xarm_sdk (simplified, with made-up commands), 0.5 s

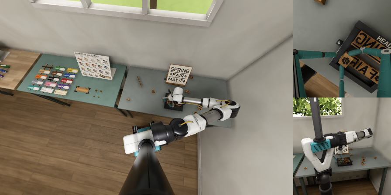R 332 -337 34, 6 15 -99, -35 -92 -16, 43, tips 0 -26 171, 26 13 173, -25 13 173. Base. Camera 30 -25 1122, 35 -8 -93, -24 -97 -1
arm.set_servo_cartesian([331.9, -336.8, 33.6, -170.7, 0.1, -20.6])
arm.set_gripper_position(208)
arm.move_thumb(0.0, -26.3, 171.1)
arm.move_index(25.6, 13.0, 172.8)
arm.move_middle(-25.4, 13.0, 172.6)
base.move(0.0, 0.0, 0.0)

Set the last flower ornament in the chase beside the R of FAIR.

arm.set_servo_cartesian([331.7, -338.3, 22.5, -171.1, 0.2, -18.7])
arm.set_gripper_position(136)
arm.move_thumb(0.0, -26.4, 170.8)
arm.move_index(21.5, 12.6, 171.8)
arm.move_middle(-21.3, 12.1, 171.6)
